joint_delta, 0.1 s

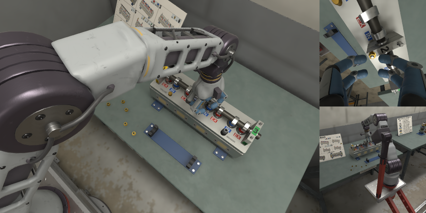R joints 13 39 80 -12 64 18, 861 -189 1063, -8 -18 -98, 90 -43 0, 23, tips 19 -19 130, 18 20 130, -18 19 131, -18 -19 130. Torso joints 470. Base. Camera 558 -249 1639, 32 28 -91, 65 -76 -1

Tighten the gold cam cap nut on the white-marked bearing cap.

R501481536494426211499t500499500i500500500m500500500r500500500 B500500500
